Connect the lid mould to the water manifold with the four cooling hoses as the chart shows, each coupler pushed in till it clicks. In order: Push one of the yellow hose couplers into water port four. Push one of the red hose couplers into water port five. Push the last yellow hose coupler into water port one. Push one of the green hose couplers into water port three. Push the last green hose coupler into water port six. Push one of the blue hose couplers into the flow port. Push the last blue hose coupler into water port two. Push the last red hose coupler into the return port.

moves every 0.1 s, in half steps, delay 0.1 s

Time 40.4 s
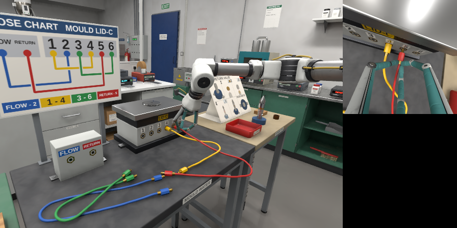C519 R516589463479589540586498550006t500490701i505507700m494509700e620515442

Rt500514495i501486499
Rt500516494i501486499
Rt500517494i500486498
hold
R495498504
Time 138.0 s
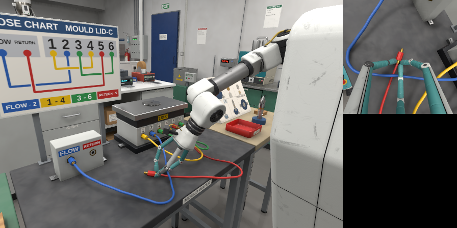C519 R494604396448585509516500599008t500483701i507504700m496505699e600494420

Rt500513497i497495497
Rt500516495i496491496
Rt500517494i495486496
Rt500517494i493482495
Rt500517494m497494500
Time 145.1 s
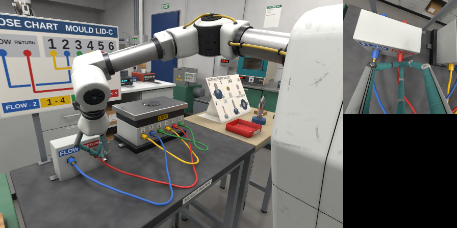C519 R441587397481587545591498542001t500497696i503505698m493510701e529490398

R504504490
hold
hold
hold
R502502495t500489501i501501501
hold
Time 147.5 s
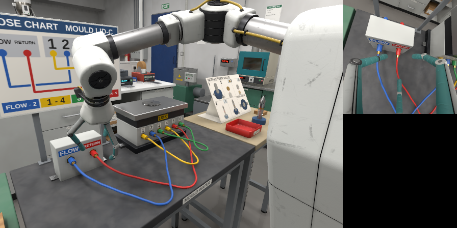C519 R447574389480587545591499542091t500450700i542525700m450528698e533479398

R555436440
R543450452
R529464466
R516480481
hold
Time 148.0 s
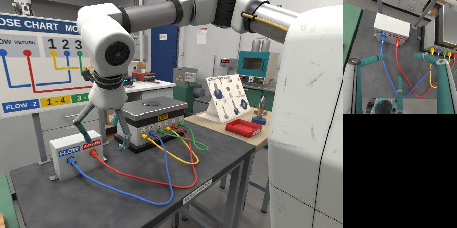C519 R458562378480587545591499542090t500449700i544526700m455526700e538469397

hold
hold
hold
hold
hold
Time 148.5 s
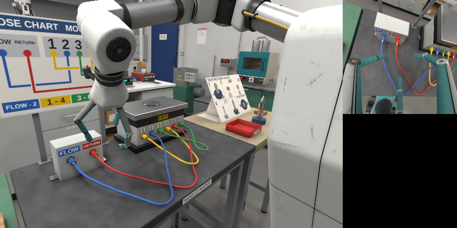C519 R459561377481587545591498542090t500449700i544526700m455526700e538469397

hold
hold
hold
hold
hold
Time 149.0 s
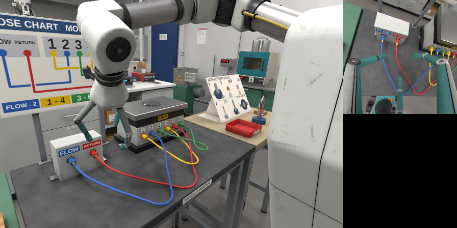C519 R459561377481587545591498542090t500449700i544526700m455526700e538469397

done
